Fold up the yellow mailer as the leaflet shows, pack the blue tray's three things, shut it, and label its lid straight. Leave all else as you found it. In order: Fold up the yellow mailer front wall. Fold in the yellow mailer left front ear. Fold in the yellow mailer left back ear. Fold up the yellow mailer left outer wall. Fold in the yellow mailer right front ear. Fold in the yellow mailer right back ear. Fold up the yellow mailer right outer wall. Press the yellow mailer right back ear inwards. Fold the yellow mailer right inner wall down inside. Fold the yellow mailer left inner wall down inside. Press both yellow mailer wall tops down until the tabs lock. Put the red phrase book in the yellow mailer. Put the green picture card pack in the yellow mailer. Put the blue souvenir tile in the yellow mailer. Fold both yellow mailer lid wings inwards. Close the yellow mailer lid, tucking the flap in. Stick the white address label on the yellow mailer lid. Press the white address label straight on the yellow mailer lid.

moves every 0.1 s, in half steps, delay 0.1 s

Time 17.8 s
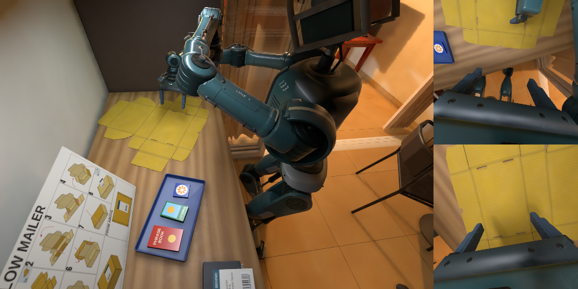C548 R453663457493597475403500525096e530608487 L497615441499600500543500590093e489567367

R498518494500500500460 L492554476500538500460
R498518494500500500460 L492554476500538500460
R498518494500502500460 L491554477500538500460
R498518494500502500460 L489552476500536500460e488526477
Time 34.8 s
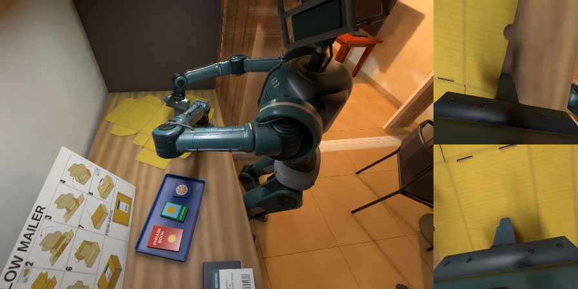C548 R457686454491597475405499530000e532622492 L490687417500600500595500469000e472607348

L473464507
L464452512
L455454516
L447460519
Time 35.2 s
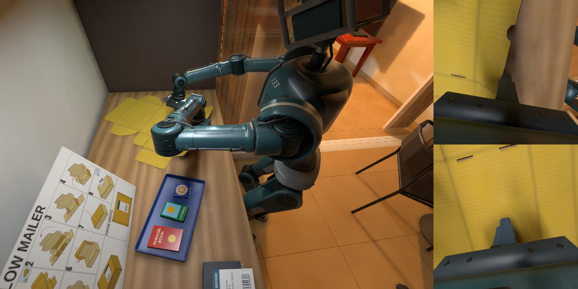C548 R457686454491597476405499531000e532622492 L487680418501600499595499468000e472604347

L438474521
L435486523
L435504523
L437520522e501504519
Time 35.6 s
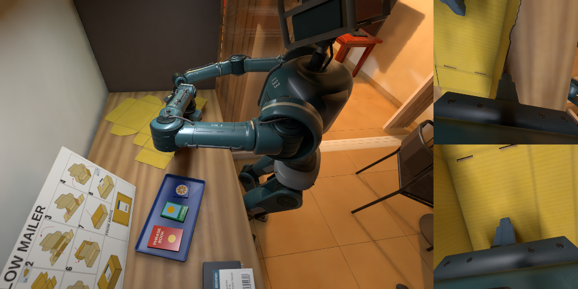C548 R457686454491597476405498530000e532622492 L476672422500600499595499469000e471600349

L441532518
L453534514
L484498505500500500500
L514456495
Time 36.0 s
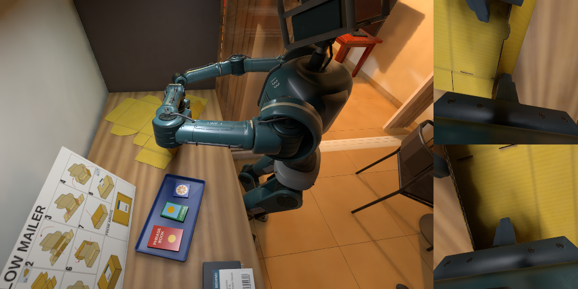C548 R457686454491596475405499530000e532622492 L464676425500600499595500469000e472602353

L539442486
L560458480e497468472
L572486477
L571510472
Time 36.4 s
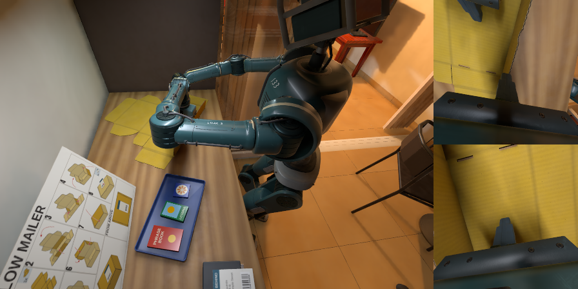C548 R457686454491597475405499530000e532622492 L473667423500600500595500469000e471597349

L541526458
L504534442
L488538437
L485542439
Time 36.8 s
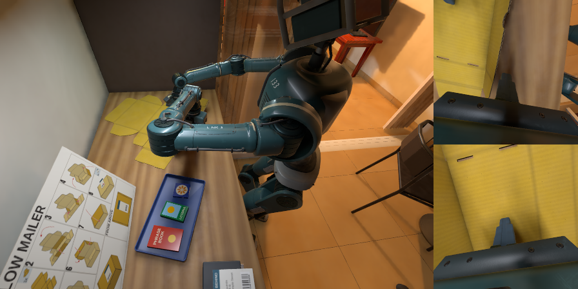C548 R457686454491596475405499530000e532622493 L482671413500600500595500469000e471598341

L484544445
L484544452e509512458
L489532471e505502476
L493514490500500500500e503504490
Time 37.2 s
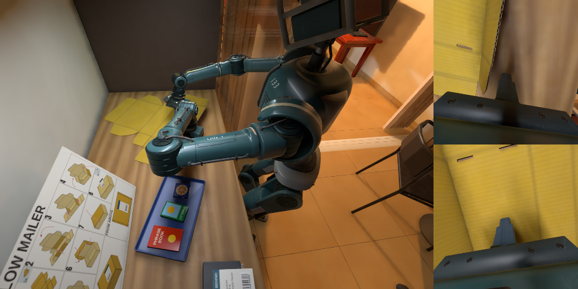C548 R457686454491597475405499530000e532622492 L479680401500600500595500469000e473602329

L496504498e500500497
hold
hold
L497502502
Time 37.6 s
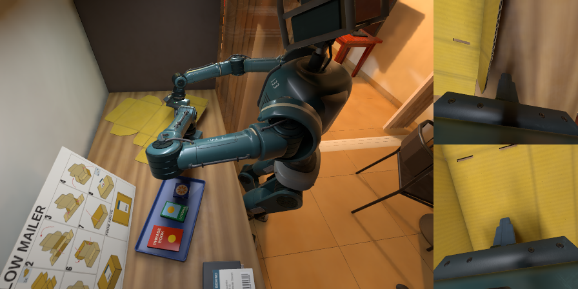C548 R457686454491597475405499530000e532622493 L479681399500600500595500469000e474602328

hold
hold
hold
L498504501
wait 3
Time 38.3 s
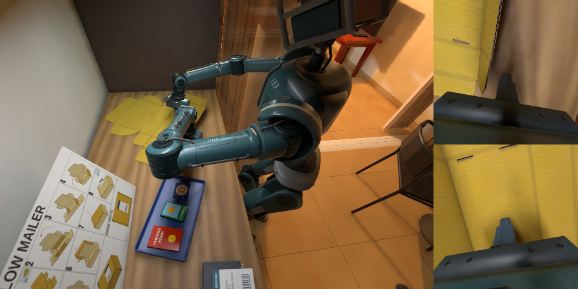C548 R457686454491596475405499530000e532622493 L479681399500600500595500469000e473602328

L467502502
L439502505
L432502515
L436502528
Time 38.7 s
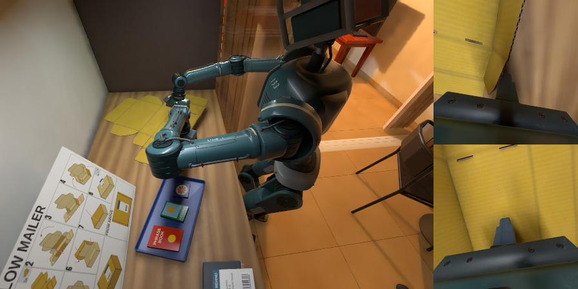C548 R457686454491597475405499530000e532622493 L471681400500600500595500469000e473602328

L441502538
L450502550
L466502562
L483502567
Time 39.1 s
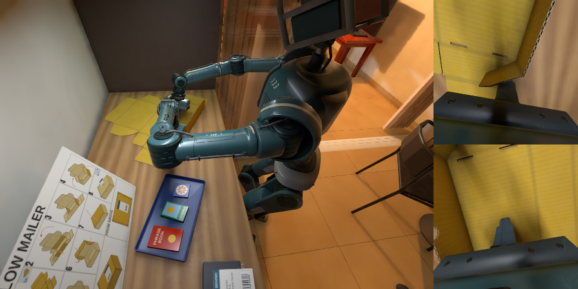C548 R457686454491597475405499530000e532622493 L460681409500600500595500469000e472603337

L503502565e499502563
L519502563e502500556
L538504554e502500546
L541504539500498500500
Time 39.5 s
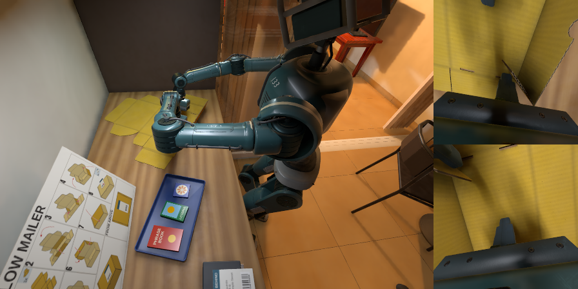C548 R457686454491597475405499530000e532621492 L462681422500600499595500469000e472604350

L508502514502484499500
L468502487502470499500
L451504464500462500500
L454504452500462500500
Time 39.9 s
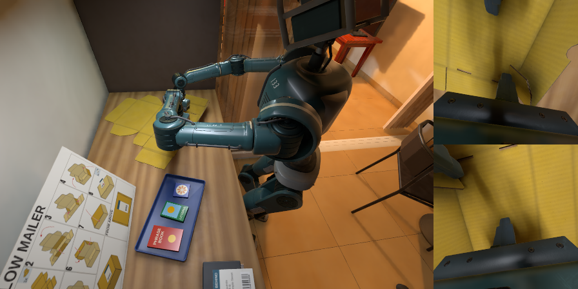C548 R457686454491596475405499530000e532622493 L462681423500600500599500484000e472605353

L468502439500462500500
L477500435499464498500e500490443
L476492448499464498500
L472484469500466500500
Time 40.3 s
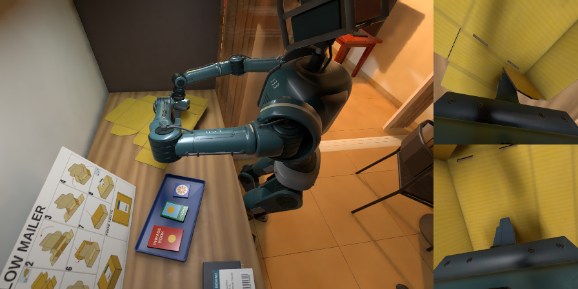C548 R457686454491597475405499530000e532622493 L455681410500600500599500512000e472604342

L466484481500466500500
L459488485499466498500
L457494492499466498500
L456500498500464500500
